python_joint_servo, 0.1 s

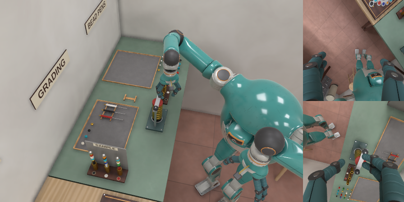R joints 93 102 -40 124 121 -106 79, 336 -324 300, 0 -1 -100, 90 -43 1, 40, tips 0 -29 145, 12 28 146, -12 28 147. L joints 142 72 -80 87 -56 115 -36, 431 218 444, 0 0 -100, 0 -100 0, 126, tips 0 75 145, 12 -74 147, -12 -74 147. Torso joints 435. Base. Camera 878 341 1222, -37 -55 -75, -84 54 2
right.servo_j([1.622, 1.782, -0.699, 2.169, 2.104, -1.854, 1.377])
right.gripper.move(0.040)
right.move_thumb(0.000, -0.029, 0.145)
right.move_index(0.012, 0.028, 0.146)
right.move_middle(-0.012, 0.028, 0.147)
left.servo_j([2.486, 1.254, -1.396, 1.524, -0.974, 2.003, -0.628])
left.gripper.move(0.126)
left.move_thumb(0.000, 0.075, 0.145)
left.move_index(0.012, -0.074, 0.147)
left.move_middle(-0.012, -0.074, 0.147)
torso.move(0.435)
base.move(0.000, 0.000, 0.000)

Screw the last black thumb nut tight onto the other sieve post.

right.servo_j([1.632, 1.773, -0.694, 2.170, 2.116, -1.864, 1.393])
right.gripper.move(0.041)
right.move_index(0.012, 0.029, 0.146)
right.move_middle(-0.012, 0.029, 0.147)
